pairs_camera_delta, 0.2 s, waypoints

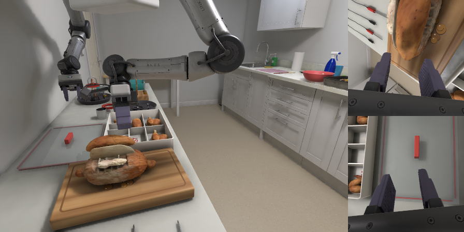R -455 -88 860, 27 90 -33, -92 14 -37, 40. L -148 21 564, 17 96 -23, -23 27 94, 47. Base. Camera 393, -1 -93 -36

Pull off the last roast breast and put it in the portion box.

L: position x=+3 y=+14 z=-3 | base forward=+0 left=+0 turn_left=+0.0
